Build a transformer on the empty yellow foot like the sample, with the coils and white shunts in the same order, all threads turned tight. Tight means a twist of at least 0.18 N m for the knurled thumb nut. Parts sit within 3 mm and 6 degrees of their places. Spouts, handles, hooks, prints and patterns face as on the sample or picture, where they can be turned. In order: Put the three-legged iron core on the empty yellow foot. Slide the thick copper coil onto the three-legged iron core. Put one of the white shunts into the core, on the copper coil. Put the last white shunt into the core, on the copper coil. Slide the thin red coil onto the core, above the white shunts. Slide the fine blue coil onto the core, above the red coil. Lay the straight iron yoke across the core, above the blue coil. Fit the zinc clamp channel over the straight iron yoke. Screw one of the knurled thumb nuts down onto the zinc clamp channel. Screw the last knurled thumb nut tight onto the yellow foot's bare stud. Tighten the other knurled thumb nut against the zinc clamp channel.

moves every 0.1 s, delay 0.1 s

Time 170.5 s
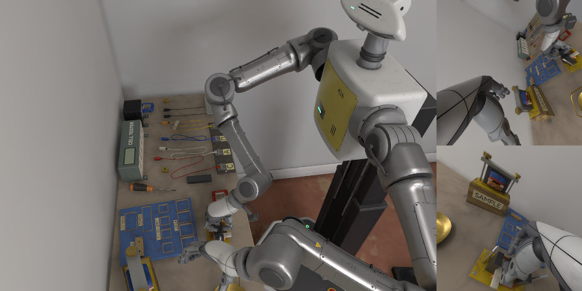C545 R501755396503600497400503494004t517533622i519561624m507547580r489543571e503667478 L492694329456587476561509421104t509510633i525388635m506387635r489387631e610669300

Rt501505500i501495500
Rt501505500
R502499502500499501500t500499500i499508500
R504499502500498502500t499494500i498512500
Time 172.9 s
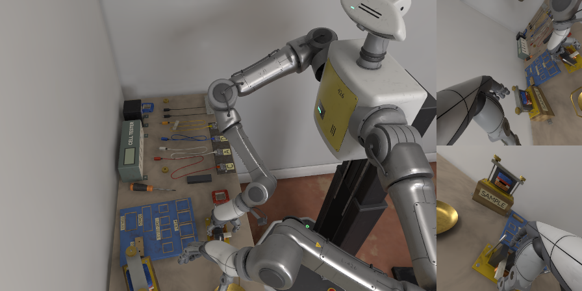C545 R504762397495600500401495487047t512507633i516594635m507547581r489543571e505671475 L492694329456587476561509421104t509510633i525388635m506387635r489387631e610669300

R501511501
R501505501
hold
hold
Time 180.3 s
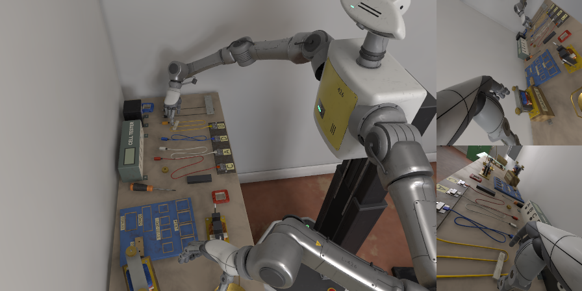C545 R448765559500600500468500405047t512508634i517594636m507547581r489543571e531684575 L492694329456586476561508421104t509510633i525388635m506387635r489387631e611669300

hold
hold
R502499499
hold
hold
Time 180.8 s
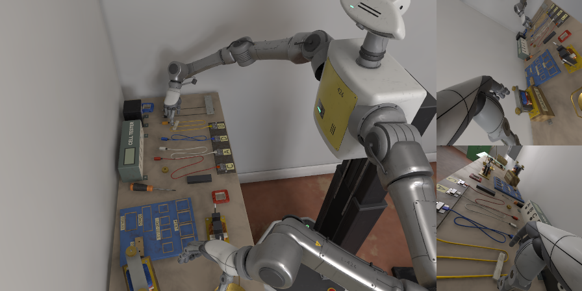C545 R448765559500600500468500405047t512508634i517594636m507547581r489543571e531684575 L492694329456587476561508421104t509510633i525388635m506387635r489387631e611669300

hold
R502504499
R502510499
R501517499
R501520500
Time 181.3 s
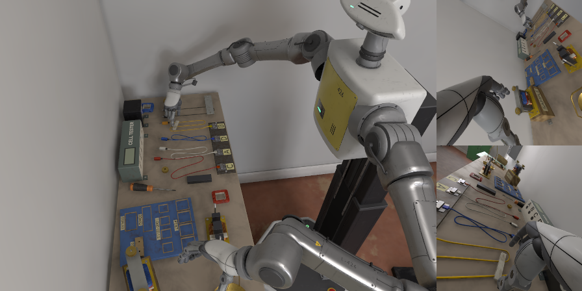C545 R448769558500600500468500405047t512508634i517594636m507547581r489543571e530687573 L492694329456586476561508421104t509510633i525388635m506387635r489387631e611669300

R501519499
R502513500
R502506500
hold
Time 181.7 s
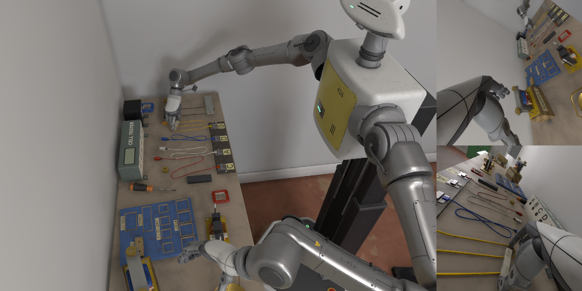C545 R448776558500600500468500405047t511507634i516594636m507547581r489543571e528691568 L491694329456587476561508421104t509510633i525388635m506387635r489387631e611669300

R502501500t500502500i500497500m500500499
Rt500507500i500492500m500500497r500500498
Rt501511500i501488500m500500496r500500497
Rt501512500i501488499r500500497
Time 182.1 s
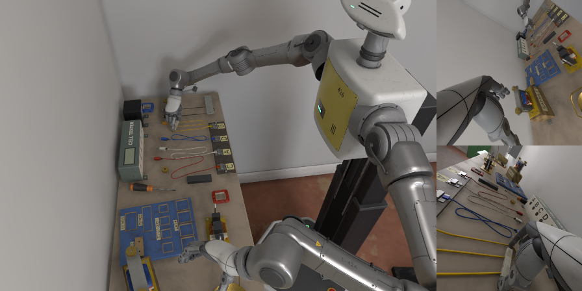C545 R448776558500600500468500405044t512509634i516592635m507547579r489544570e528691568 L492694329456586476561509421104t509510633i525388635m506387635r489387631e611669300

Rt500509500m500500497r500500497
Rt500508500m500500497r500500497
Rt500508499m500500497r500500497
Rt500508499i500493499m500500497r500500497
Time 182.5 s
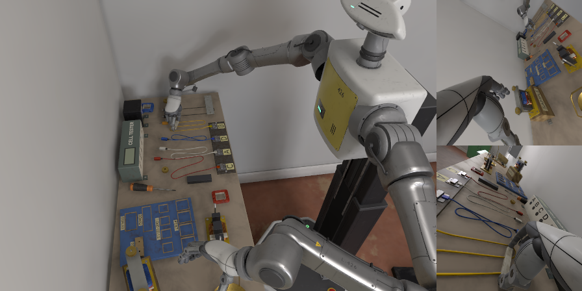C545 R448776558500600500468500405039t512512634i517588635m507547575r489544566e528691568 L492694329456587476561509421104t509510633i525388635m506387635r489387631e611669300

Rt500506499i500495499
R502499501t500502500i500498500m500500501r500500501
R502497501t500500501i500500501
hold
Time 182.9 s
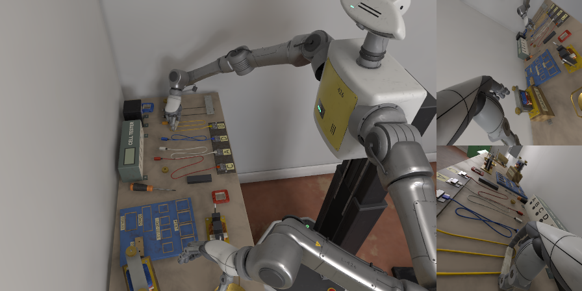C545 R448775558500600500468500405040t512512634i516589635m507547574r489544566e528691568 L491694329456587476561508421104t509510633i525388635m506387635r489387631e611669300

R502496500
R502490499t500501500
R502483499
R501478500t500500499i500501500m500500502r500500501
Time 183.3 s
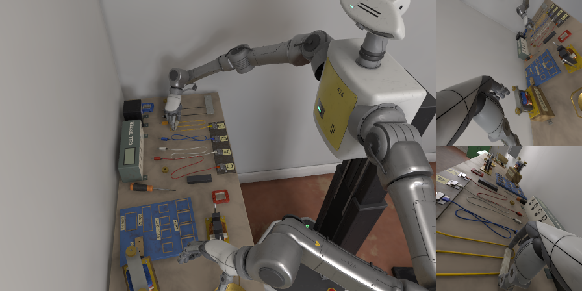C545 R448772558500600500468500405039t512512635i516588635m507547574r489544566e530689571 L491694329456587476561508421104t509510633i525388635m506387635r489387631e611669300

R501477500t500497499i500504500m500500504r500500503
R501483500i500505500m500500504r500500504
R502491500t500497500m500500503r500500504
Rt500498500m500500502
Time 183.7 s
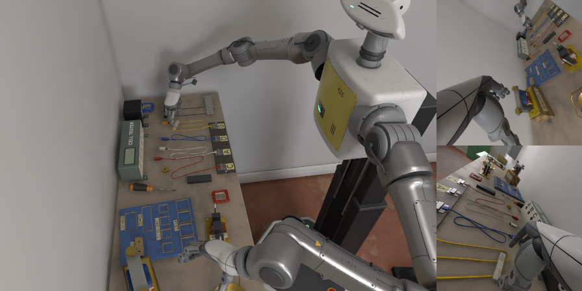C545 R448765558500600500468500405044t512509634i516593635m507547578r489543570e531684576 L492694329456587476561508421104t509510633i525388635m506387635r489387631e611669300

R501499500i500501500
Rt500499500m500500501
hold
hold
R501504500
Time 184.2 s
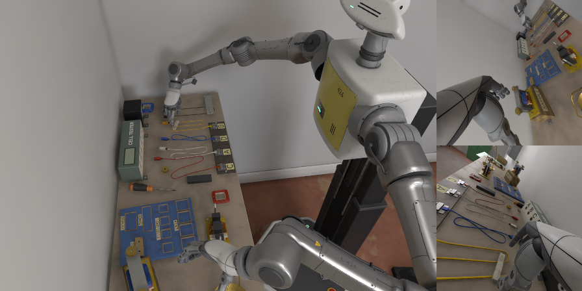C545 R448765558500600500468500405046t512508634i516594636m507547580r489544571e531684575 L492694329456587476561508421104t509510633i525388635m506387635r489387631e611669300

R501511500
R501518499500501500500
R501520500
R502519500
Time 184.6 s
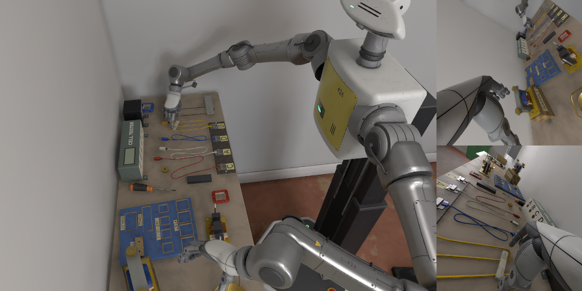C545 R448772558500600500467500406046t512508634i516594636m507547580r489544571e530689571 L491694329456587476561508421104t509510633i525388635m506387635r489387631e611669300

R502514500
hold
hold
R501502500t501503496i500498496
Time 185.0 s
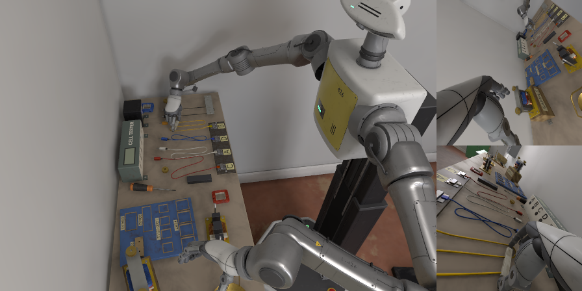C545 R448776558500600500467500406046t512508634i516593635m507547580r489544571e529691568 L492694329456586476561509421104t509510633i525388635m506387635r489387631e611669300

Rt501505495i500496495
Rt501506495i500495495
R502499500t501505495i500495495
Rt501503498i500499500
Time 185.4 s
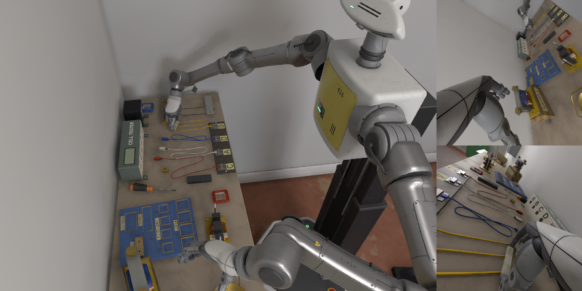C545 R448777558500600500467500405039t513513628i516589629m507547580r489544571e528692567 L491694329456587476561508421104t509510633i525388635m506387635r489387631e611669300

Rt500504501i500495501m500500499r500500499
Rt500507502i501491501m500500496r500500497
Rt500509501i501488500
Rt500510499i501490499m500500497r500500497
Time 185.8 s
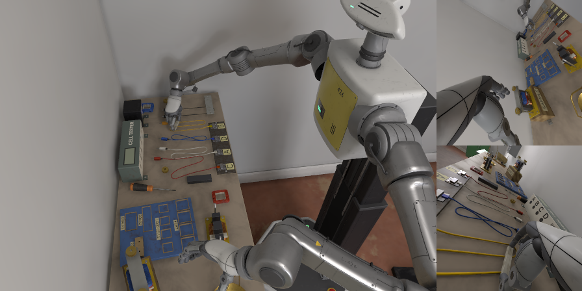C545 R448776558500600500467500406038t513513629i516588631m507547577r489544569e528692568 L492694329456586476561508421104t509510633i525388635m506387635r489387631e611669300

Rt500510498m500500497r500500497
Rt500510498m500500497r500500497
Rt500510498m500500497r500500497
Rt500510498m500500497r500501497
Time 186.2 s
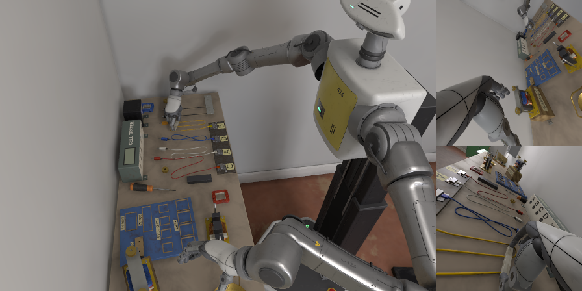C545 R448776558500600500467500406038t513514629i516588631m507547573r489544565e528692568 L491694329456587476561508421104t509510633i525388635m506387635r489387631e611669300

R501496500t500509498i501490498m500500497r500501497
R501492500t500509499m500500497r500501497
R501486500t500509499m500500497r500501498
R502479499t500509499m500501498
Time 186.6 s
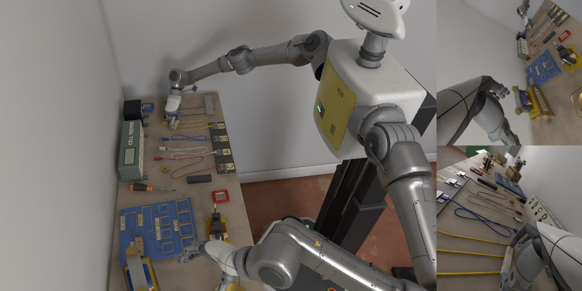C545 R448774558500600500467500406038t513513629i517588630m507548569r489545561e529690570 L491694329456587476561508421104t509510633i525388635m506387635r489387631e611669300

R502468500t500510499m500501498r500502499
R502456500t500506499
R502448498t499502499
R503446496499499500500t499492499i499508499m500499513r500497511
